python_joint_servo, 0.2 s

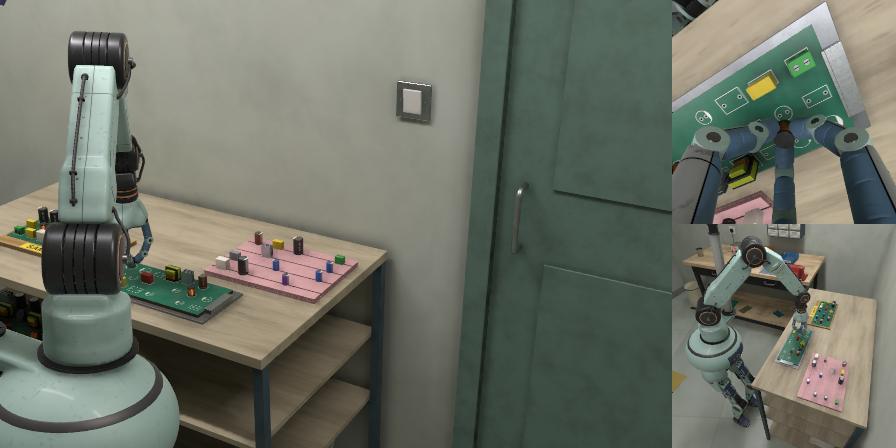R joints -35 34 106 -6 36 10, 393 281 64, 0 0 -100, 87 50 0, 11, tips 0 -13 145, 12 7 145, -11 7 145. Torso joints 307. Base. Camera -924 -955 918, 81 43 -40, 47 -88 1
arm.servo_j([-0.609, 0.594, 1.846, -0.099, 0.628, 0.169])
arm.gripper.move(0.011)
arm.move_thumb(0.000, -0.013, 0.145)
arm.move_index(0.012, 0.007, 0.145)
arm.move_middle(-0.011, 0.007, 0.145)
torso.move(0.307)
base.move(0.000, 0.000, 0.000)

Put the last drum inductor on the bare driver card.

arm.servo_j([-0.601, 0.606, 1.842, -0.085, 0.623, 0.150])
arm.gripper.move(0.016)
arm.move_thumb(0.000, 0.009, 0.131)
arm.move_index(-0.017, -0.009, 0.123)
arm.move_middle(0.016, -0.012, 0.123)
